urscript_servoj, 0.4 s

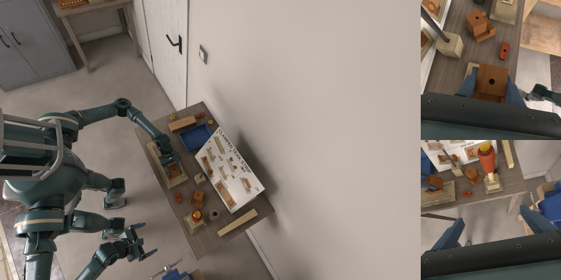R joints 80 90 -67 132 -95 64 22, 418 -304 1085, 57 24 -79, 38 -92 0, 110. L joints 69 32 -77 85 -96 55 -21, 554 41 920, 22 -55 -81, -93 -36 -1, 48. Torso joints 416. Base. Camera 559 -412 2189, 16 44 -88, 98 -15 10
servoj([1.4017, 1.5734, -1.1748, 2.3046, -1.6534, 1.1151, 0.3918]) # right
rq_move(0) # right
servoj([1.2033, 0.5605, -1.3525, 1.4894, -1.6690, 0.9641, -0.3741]) # left
rq_move(145) # left
set_torso([0.416])
set_base([0.000, 0.000, 0.0000])

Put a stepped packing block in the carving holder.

servoj([1.1814, 0.5557, -1.3594, 1.4746, -1.6786, 0.9431, -0.3880]) # left
rq_move(168) # left
